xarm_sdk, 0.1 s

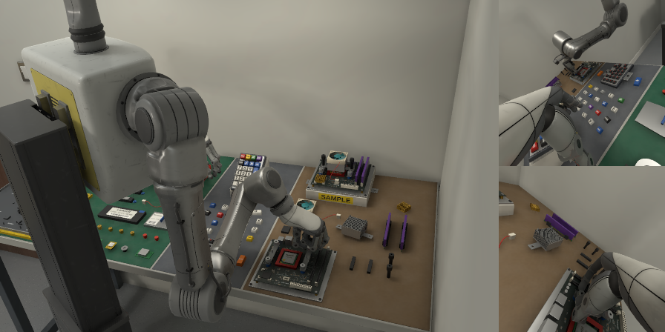R 416 -245 36, 1 -2 -100, 48 -88 3, 4, tips 17 36 122, 20 63 124, 7 48 68, -11 47 60. L 378 193 132, 0 -1 -100, -14 99 -1, 104, tips 9 10 133, 25 -112 135, 7 -113 135, -11 -113 131. Base. Camera -306 -903 880, 54 67 -51, 75 -66 -7
right.set_servo_cartesian([416.1, -245.0, 36.4, 178.5, -0.1, 28.6])
right.set_gripper_position(29)
right.move_thumb(17.2, 35.6, 121.9)
right.move_index(20.4, 62.6, 124.3)
right.move_middle(7.1, 48.2, 67.9)
right.move_ring(-10.8, 46.9, 60.3)
left.set_servo_cartesian([378.4, 193.4, 132.4, -179.7, 0.1, -172.0])
left.set_gripper_position(850)
left.move_thumb(8.8, 9.9, 133.1)
left.move_index(24.9, -112.5, 134.8)
left.move_middle(6.5, -112.6, 135.3)
left.move_ring(-11.3, -113.2, 131.3)
base.move(0.0, 0.0, 0.0)

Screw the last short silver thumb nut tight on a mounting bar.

right.set_servo_cartesian([415.1, -245.8, 36.9, 178.5, 0.0, 59.6])
right.set_gripper_position(44)
right.move_thumb(17.2, 33.6, 121.9)
right.move_index(21.4, 63.6, 123.3)
right.move_middle(7.1, 48.2, 67.8)
right.move_ring(-10.8, 46.9, 60.2)
left.set_servo_cartesian([378.0, 192.7, 133.0, -179.8, 0.1, -172.0])
